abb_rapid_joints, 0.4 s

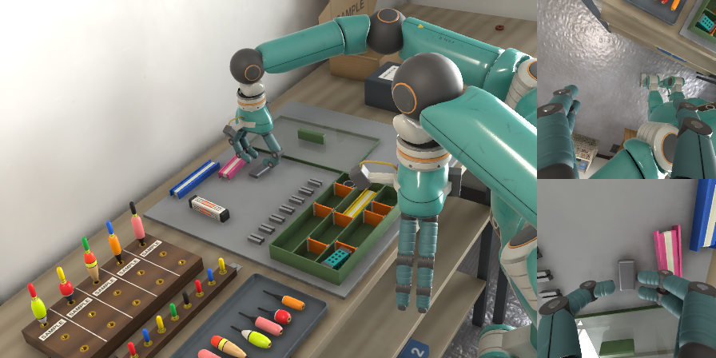R joints 131 54 -95 63 107 -85 60, 660 -191 816, 1 -1 -100, 91 -41 1, 27, tips 0 -23 129, 12 22 131, -12 22 131. L joints 84 138 -9 119 -34 109 -53, 267 338 1058, 0 0 -100, 0 -100 0, 126, tips 0 75 145, 12 -74 147, -12 -74 147. Torso joints 292. Base. Camera 220 986 1626, 28 -78 -56, -96 -28 -9
T_ROB_R: MoveAbsJ [130.9,53.6,-94.8,63.2,107.3,-85.2,60.0], vmax, fine, tool0;
T_ROB_R: g_MoveTo 27.5;
T_ROB_R: Set_thumb [0.0,-22.9,129.0];
T_ROB_R: Set_index [11.5,21.6,130.9];
T_ROB_R: Set_middle [-11.5,21.7,130.9];
T_ROB_L: MoveAbsJ [84.0,137.8,-9.1,119.2,-33.7,108.5,-52.6], vmax, fine, tool0;
T_ROB_L: g_MoveTo 126.1;
T_ROB_L: Set_thumb [0.0,75.1,145.4];
T_ROB_L: Set_index [11.5,-74.0,146.6];
T_ROB_L: Set_middle [-11.5,-74.0,146.6];
Set_torso [292.4];
Set_base [0.0,0.0,0.0];

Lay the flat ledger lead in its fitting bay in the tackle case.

T_ROB_R: MoveAbsJ [129.1,53.5,-94.7,63.8,106.3,-83.5,61.3], vmax, fine, tool0;
T_ROB_R: g_MoveTo 22.6;
T_ROB_R: Set_thumb [0.0,-18.9,130.1];
T_ROB_R: Set_index [11.5,16.6,130.9];
T_ROB_R: Set_middle [-11.5,16.7,130.9];
T_ROB_L: MoveAbsJ [84.0,137.7,-9.2,119.4,-33.8,108.4,-52.5], vmax, fine, tool0;
Set_torso [293.4];
Set_base [-0.1,0.0,0.0];
